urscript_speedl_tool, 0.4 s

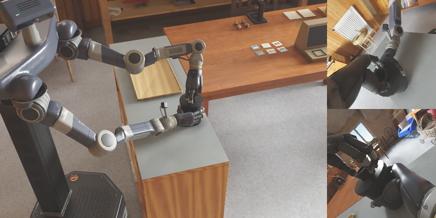R 83 1175 1396, 30 21 93, 95 0 -31, 96, tips 15 -9 123, 21 107 123, 5 105 125, -12 105 122, -27 101 104. L 81 1105 1397, 0 100 0, 19 0 98, 53, tips 17 -13 124, 24 -79 125, 6 -83 125, -10 -42 57, -22 -41 52. Base. Camera 1251, -3 64 77, 100 4 0

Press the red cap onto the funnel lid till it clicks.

speedl(in_tool([0.000, 0.000, 0.000, 0.00, 0.00, 0.00]), a=5) # right
rq_move(28) # right
set_thumb([0.000, 0.000, 0.000]) # right
set_index([0.000, 0.000, 0.000]) # right
set_middle([0.000, 0.000, 0.000]) # right
set_ring([0.000, 0.000, 0.000]) # right
set_little([0.000, 0.000, 0.000]) # right
speedl(in_tool([0.000, 0.001, -0.008, 0.00, 0.00, 0.00]), a=5) # left
rq_move(96) # left
set_thumb([-0.002, 0.006, 0.000]) # left
set_index([-0.003, -0.010, 0.000]) # left
set_middle([0.000, -0.005, 0.000]) # left
set_ring([-0.001, 0.001, 0.009]) # left
set_little([0.002, 0.003, 0.009]) # left
set_base([0.000, 0.000, 0.000])
